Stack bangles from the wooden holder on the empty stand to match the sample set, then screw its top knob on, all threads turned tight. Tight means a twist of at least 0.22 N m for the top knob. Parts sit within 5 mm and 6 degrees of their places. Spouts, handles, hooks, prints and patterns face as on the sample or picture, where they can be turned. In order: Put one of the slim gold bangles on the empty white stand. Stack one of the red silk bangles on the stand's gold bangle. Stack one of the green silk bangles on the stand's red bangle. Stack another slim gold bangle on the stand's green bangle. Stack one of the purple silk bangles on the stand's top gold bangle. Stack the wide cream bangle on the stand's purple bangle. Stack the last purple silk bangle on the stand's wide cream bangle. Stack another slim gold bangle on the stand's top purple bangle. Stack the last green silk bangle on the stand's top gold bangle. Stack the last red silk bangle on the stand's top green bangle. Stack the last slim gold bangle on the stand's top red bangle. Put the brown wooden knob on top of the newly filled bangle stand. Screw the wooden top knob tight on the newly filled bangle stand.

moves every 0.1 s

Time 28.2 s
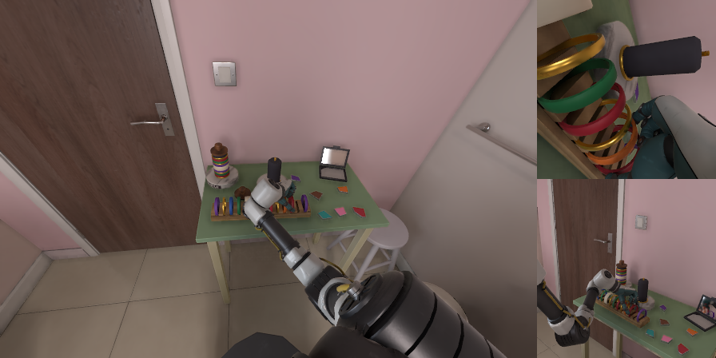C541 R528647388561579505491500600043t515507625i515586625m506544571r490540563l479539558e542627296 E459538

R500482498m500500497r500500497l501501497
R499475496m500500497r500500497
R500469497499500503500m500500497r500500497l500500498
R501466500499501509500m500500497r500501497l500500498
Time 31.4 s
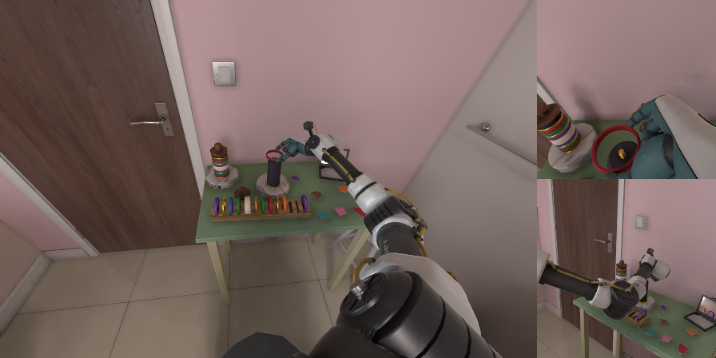C541 R514615422421561497496501600043t517508625i515586625m506545562r490543556l478542551e574590320 E459538

Rt500518499
hold
R499498497
hold
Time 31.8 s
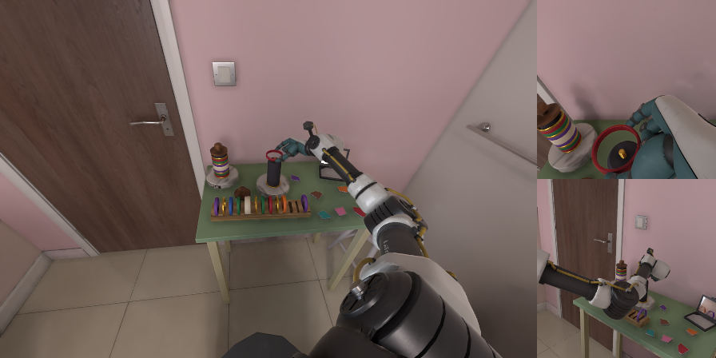C541 R514615422421562497496500600043t516508625i515586625m506545562r490543556l478542551e574590320 E459538

hold
hold
R502505499501500500500
R503513499502500500500
R502517499
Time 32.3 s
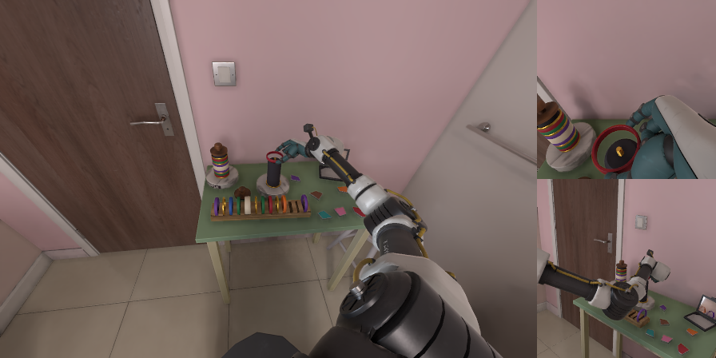C541 R514618422421562497496499600043t516508625i515586625m506545562r490543556l478542551e574591320 E459538

R501516499
R500517499
R499522498
R499531498
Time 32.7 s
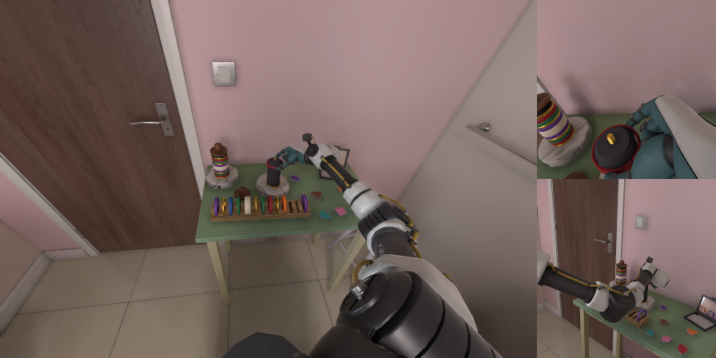C541 R515625423421561498496499600043t516508625i515586625m506545562r490543556l478542551e571595319 E459538

R500538498
R500542498
R500540498
R500532498
